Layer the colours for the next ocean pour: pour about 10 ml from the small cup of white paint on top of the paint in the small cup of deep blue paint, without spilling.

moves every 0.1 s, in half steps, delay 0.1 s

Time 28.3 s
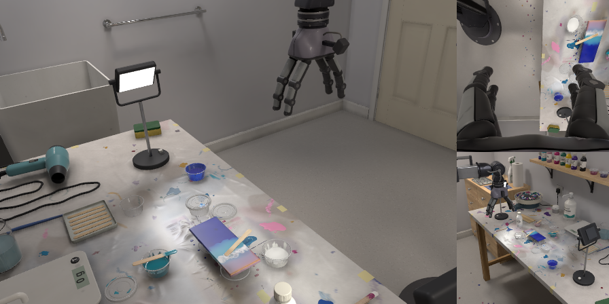C529 R539573439500600500415500447126t518426647i518574647m482574647r482426647e563511447

hold
R498500496498504498500t500506500i500494500m500494500r500506500
R495500491496512499500t500512500i500489500m500489500r500511500
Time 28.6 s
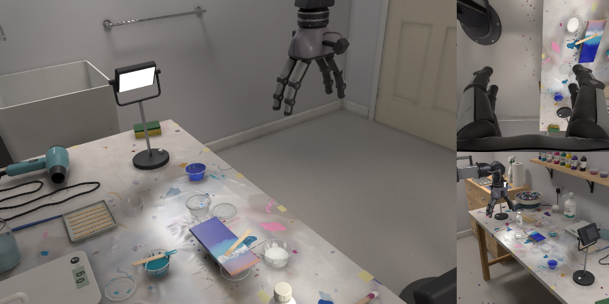C529 R539573439500600500415500447126t518426647i518574647m482574647r482426647e563511447

R490500485494522497500t500511500i500489500m500489500r500511500
R487500479491528495500t500509499i500489499m500489499r500511499
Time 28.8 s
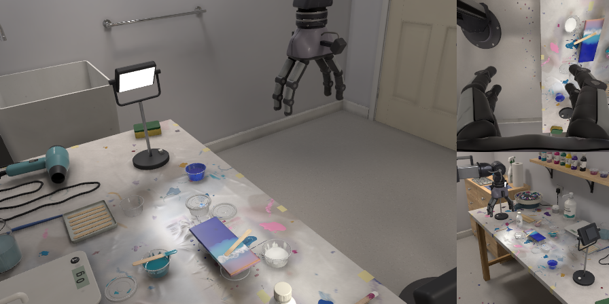C529 R539573438501600498412500452115t518435647i518565647m482565647r482435647e562511447

R487498475489532495500t500506500i500489500m500489500r500511500
R487498473487534496500t500505500i500489500m500489500r500511500
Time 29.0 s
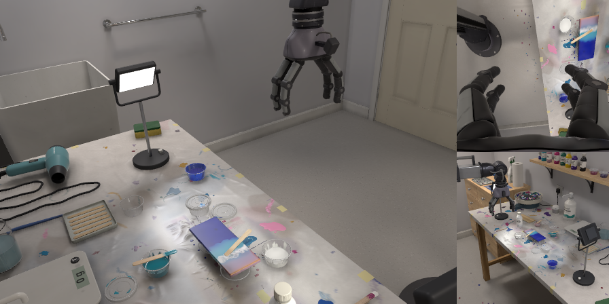C529 R537573435502600494407500463103t518440647i518559647m482559647r482441647e560511447

R487496473487536496500t500506500i500495500m500495500r500505500
R487496475488536498500t500507500i500496500m500496500r500504500
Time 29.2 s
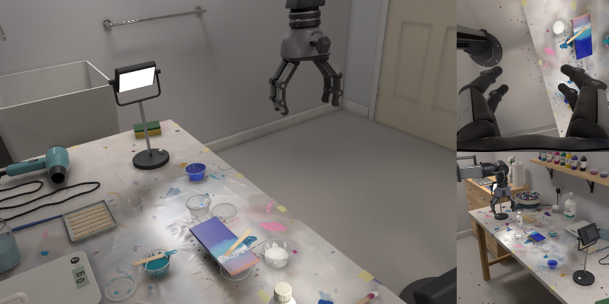C529 R536572432503599489403500475094t518443647i518553647m482553647r482447647e558511446

R487496475486534500500t500499500i500495500m500495500r500505500
R487494473486534500500t500508501i500480499m500480499r500520499
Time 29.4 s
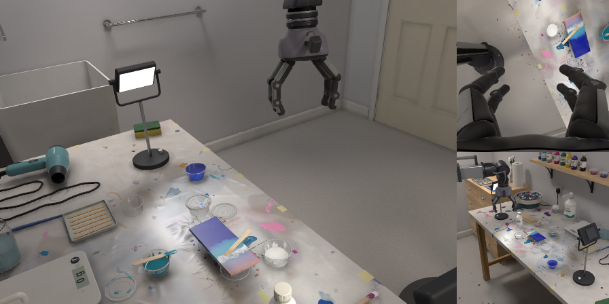C529 R534572429502599484401500489088t518447647i518551647m482551647r482449647e557511447

R489494473488534500500t500501500i500499500m500499500r500501500
R489494475488534502500t500507500i500496500m500496500r500504500
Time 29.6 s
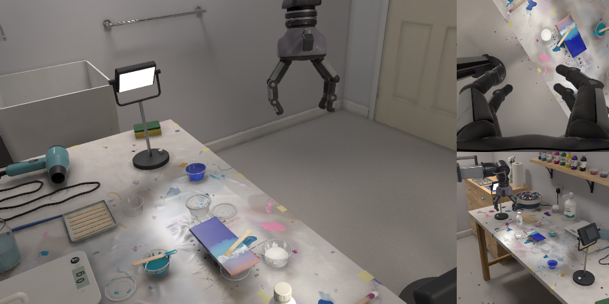C529 R533571426500598479400500502076t518449647i518542647m482542647r482458647e557511447

R489494475486534502500t500499499i500510500m500510500r500490500
R489492475486534502500
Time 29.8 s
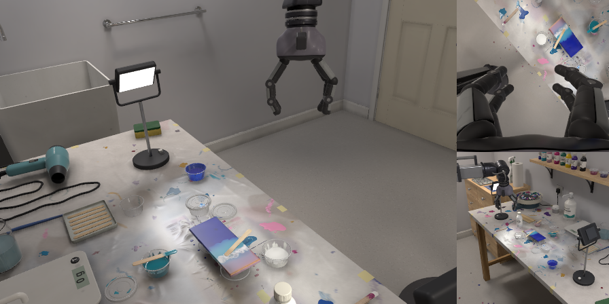C529 R531571423496597474401500516077t518451647i518544647m482544647r482456647e557511447

R487492475488534503500
R487492473489534505500
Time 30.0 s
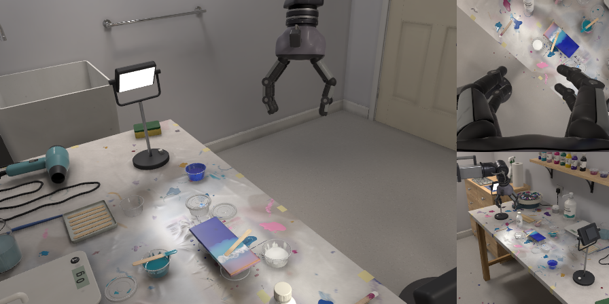C529 R530570420491595470404500528083t518450647i518549647m482549647r482451647e558511446

R489490475489534505500
R489490475489534505500
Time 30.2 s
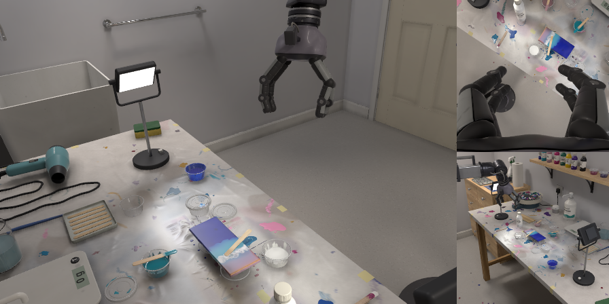C529 R529569418487594469407500538084t518450646i518550647m482550647r482450647e560511445

R489490473489534507500
R489488473489534507500
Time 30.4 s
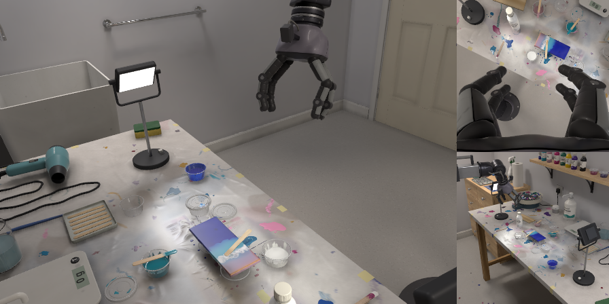C529 R527568414479592466415500553084t518450646i518550647m482550647r482450647e562511444

R489488473489534507500
R489488473491534509500
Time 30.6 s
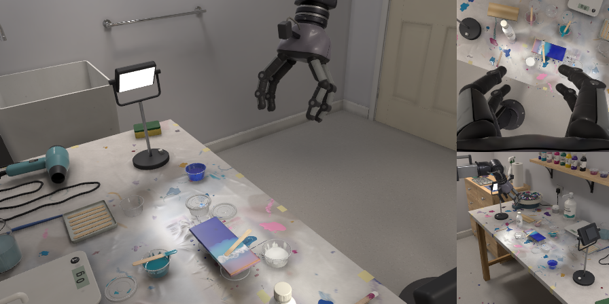C529 R525566411472590466423500563084t518450646i518550647m482550647r482450647e565511442

R489488473491534509500
R491486473491534509500
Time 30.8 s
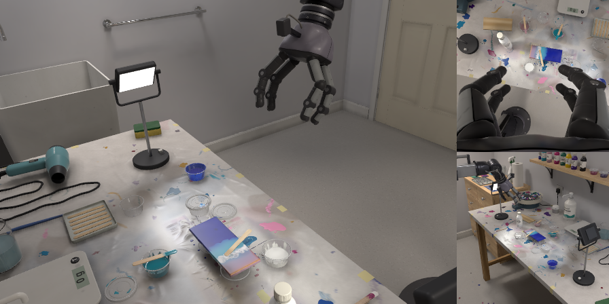C529 R524565408465588467432500573084t518450646i518550647m482550647r482450647e568511439

R491486473491534511500
R489486473493534511500
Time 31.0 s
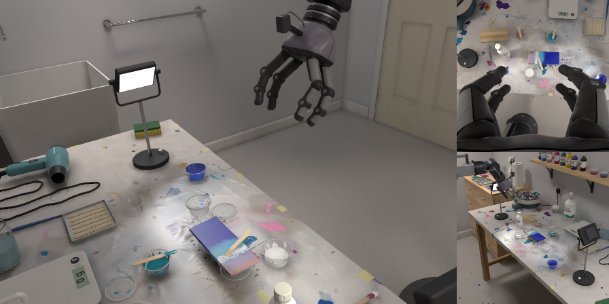C529 R522564405457585469442500581084t518449646i518550647m482550647r482450647e571511436

R488484471494534513500
R488484471494534513500
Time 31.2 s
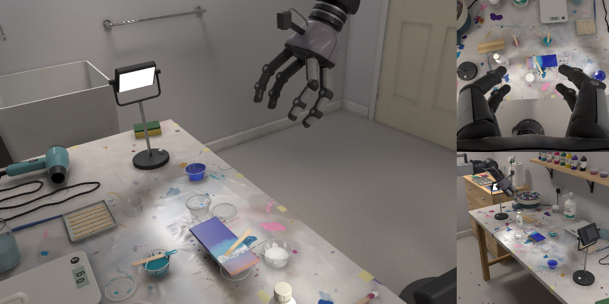C529 R521562403450582473453500588084t518450646i518550647m482550647r482450647e573511432

R488484471495534511500
R488484471496536513500
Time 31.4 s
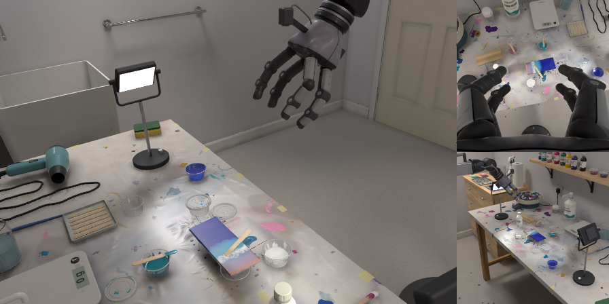C529 R520560400445580477461500592084t518449646i518550647m482550647r482450647e576511427

R489486475497532510500
R492488481497524508500
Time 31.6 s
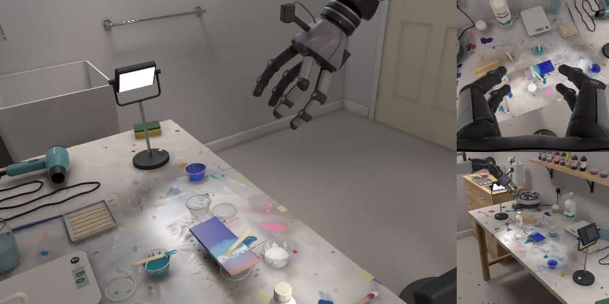C529 R518559397438577484474500597084t518449646i518550647m482550647r482450647e577511420

R497492488499514506500
hold
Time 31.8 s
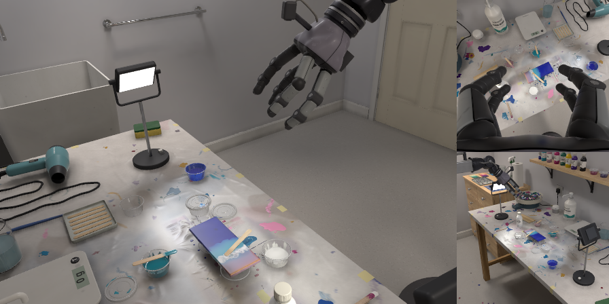C529 R517557395434575490485500599084t518449646i518550647m482550647r482450647e578511416

hold
hold
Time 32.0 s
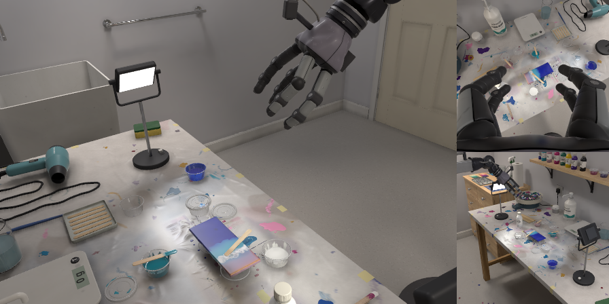C529 R517557395434574491486500599084t518449646i518550647m482550647r482450647e579511414

R500502500
R500510500e498508500
R500520500e498520500
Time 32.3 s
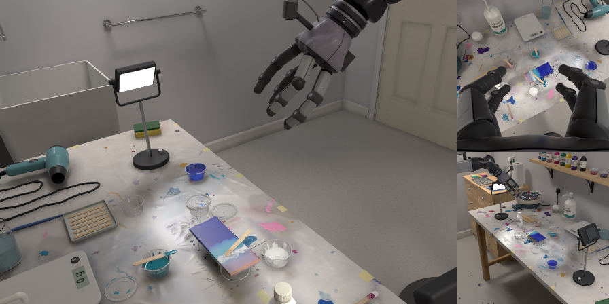C529 R517557395434574491486500599084t518449646i518550647m482550647r482450647e579511414

R498528500e498528500
R500534500e498534500
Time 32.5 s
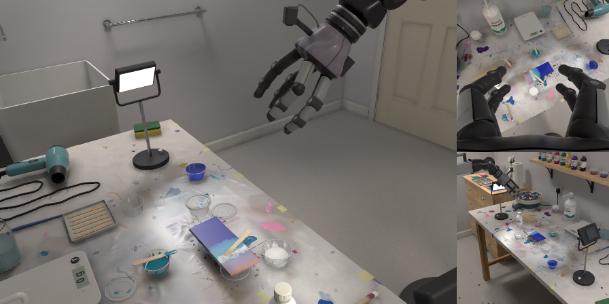C529 R517560395434574491486500599084t518449646i518550647m482550647r482450647e579513414

R500542500e498540500
R500552500e496544499
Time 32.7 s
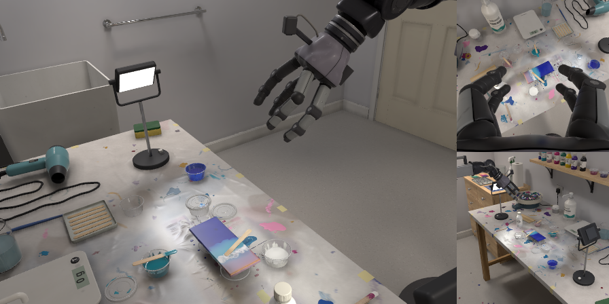C529 R517564395434574490486500599084t518449646i518550647m482550647r482450647e579517414

R500556500e492544499
R500554500e494542499
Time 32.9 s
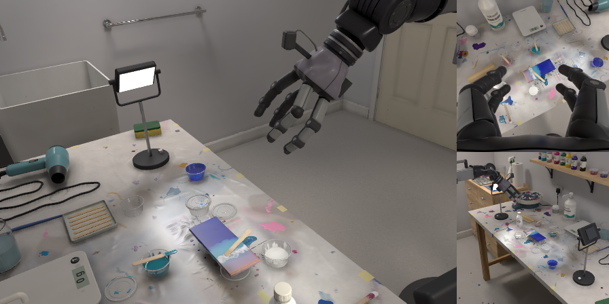C529 R517569395434575491486500599084t518449646i518550647m482550647r482450647e578522414

R500552500e496542499
R500550500e498542500
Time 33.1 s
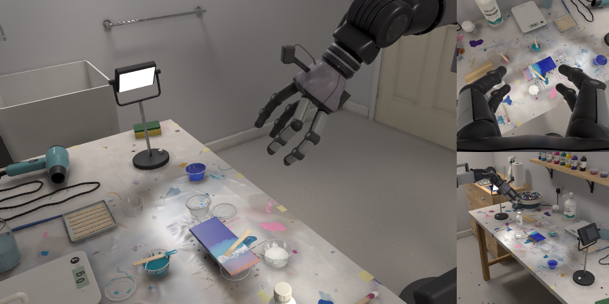C529 R517574395435575491486500599084t518449646i518550647m482550647r482450647e578527414

R500554500e498544500
R500552500e498544500
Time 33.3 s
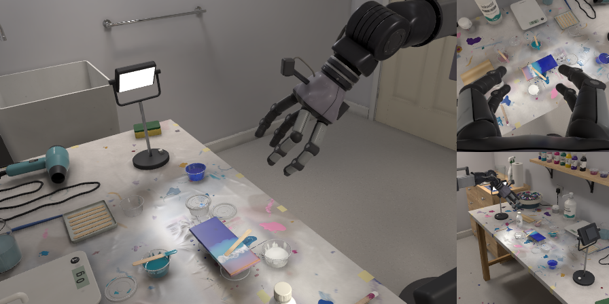C529 R517580395435575491486500599084t518449646i518550647m482550647r482450647e578532414

R500552500e498544500
R500550500e500542500
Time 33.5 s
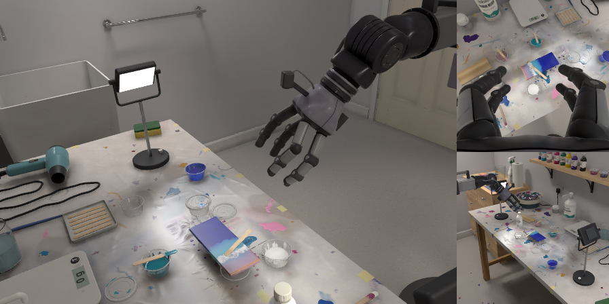C529 R517585395435576491486500599084t518449646i518550647m482550647r482450647e578537414

R500552500e498544500
R500552500e498544500
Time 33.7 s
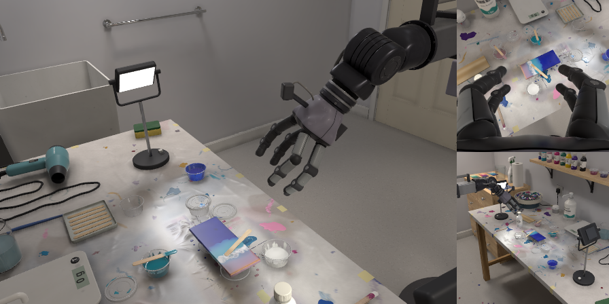C529 R517588395435576491486500599084t518449646i518550647m482550647r482450647e578542414

R500552500e498544500
R500550500e500542500
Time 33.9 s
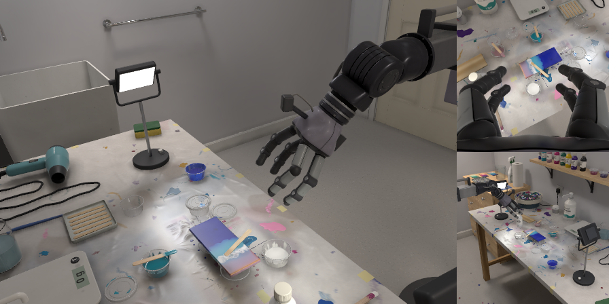C529 R517595395435576491486500599084t518449646i518550647m482550647r482450647e578547414

R500550500e500544500
R500552500e498542500
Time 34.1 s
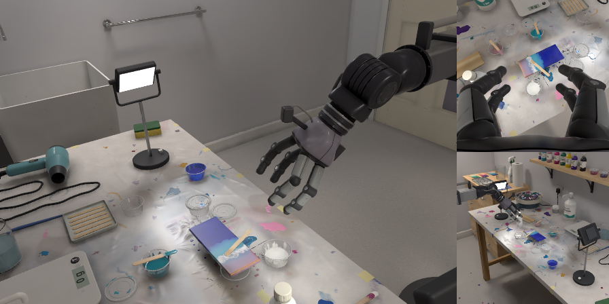C529 R517600395435575491486500599084t518449646i518550647m482550647r482450647e578552414

R500550500e500544500
R500550500e500544500
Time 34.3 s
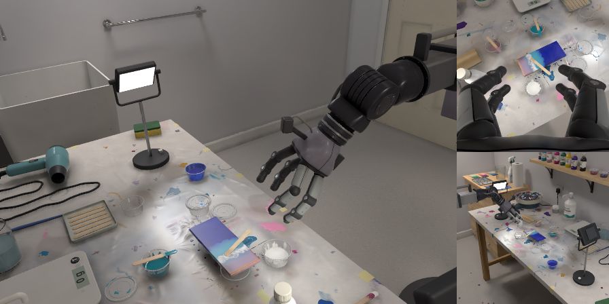C529 R517605395435576491486500599084t518449646i518550647m482550647r482450647e578557414

R500552500e498544500
R500550500e498542500
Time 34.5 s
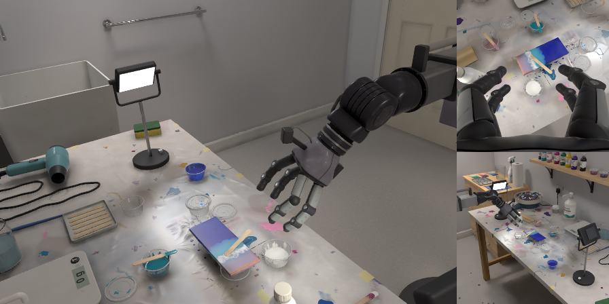C529 R517610395435575491486500599084t518449646i518550647m482550647r482450647e578562414

R500550500e498542500
R500552500e498544500
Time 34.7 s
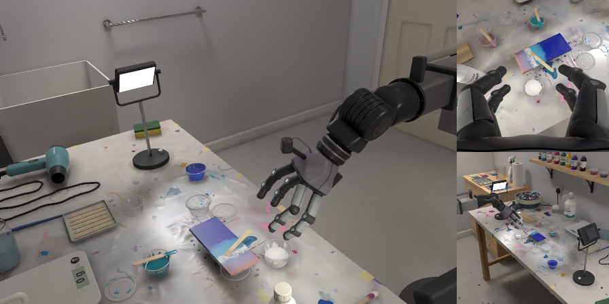C529 R517615395435575491486500599084t518449646i518550647m482550647r482450647e578567414

R500548500e500542500
R500542500e504544501
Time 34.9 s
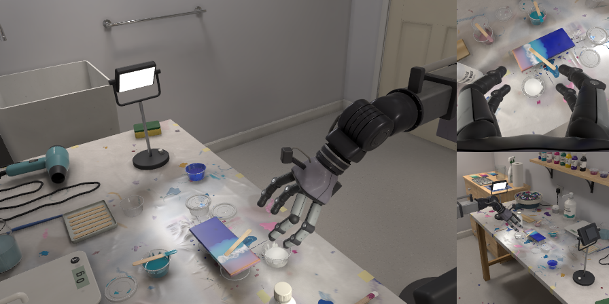C529 R517620395435575491486500599084t518449646i518550647m482550647r482450647e578572414

R500532500e506536501
R500520500e502522502
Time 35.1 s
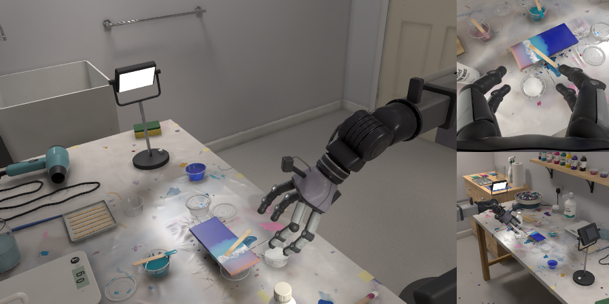C529 R517624395434574491486500599084t518449646i518550647m482550647r482450647e578577414

hold
hold
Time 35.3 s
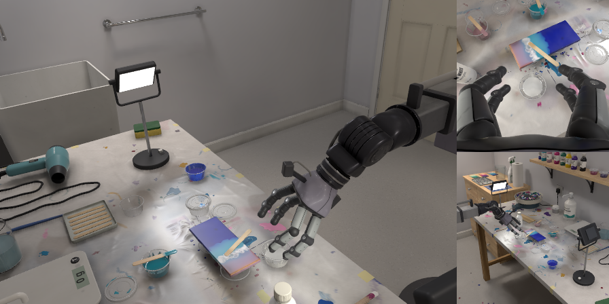C529 R517626395434574491486500599084t518449646i518550647m482550647r482450647e578580414

hold
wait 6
R502508500499500494500t500505500i500497500m500497500r500503500
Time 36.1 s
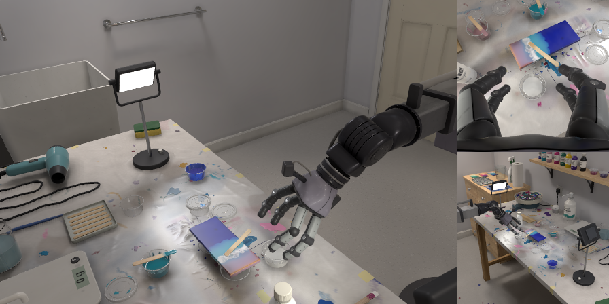C529 R517625395434574491486500599084t518449646i518550647m482550647r482450647e578580414

R502516498500500488500t500507500i500495500m500495500r500505500
R502524498504500481500
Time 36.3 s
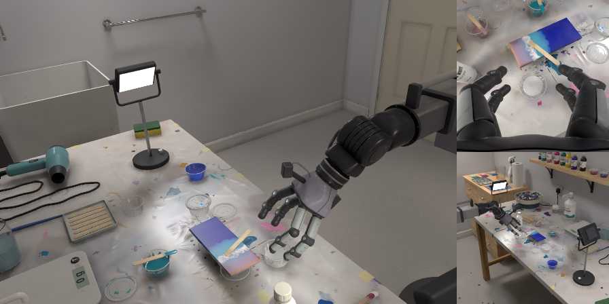C529 R517627395436576490486501599081t518452646i518549647m482549647r482451647e578580415

R500530498505500477500i500495500m500495500r500505500
R500532498505500473500i500495500m500495500r500505500
